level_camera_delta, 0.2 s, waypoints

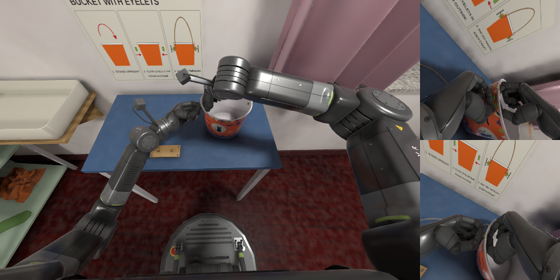R -14 374 382, -21 98 2, -4 -3 100, 0, tips 17 39 107, 19 52 108, 7 44 67, -10 41 60, -22 40 54. L -26 373 380, 98 -8 19, 15 -32 -93, 0, tips 17 -40 106, 19 -52 108, 6 -44 74, -10 -40 66, -22 -39 59. Base. Head -2 47. Camera 489, 0 84 54, 100 -1 0

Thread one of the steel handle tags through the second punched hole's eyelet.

R500500500t500502499i500498498m499500501r500500499l501500499 L500500500t501496497i501505497m500500497r500500497l501500497 B500500500 E500499
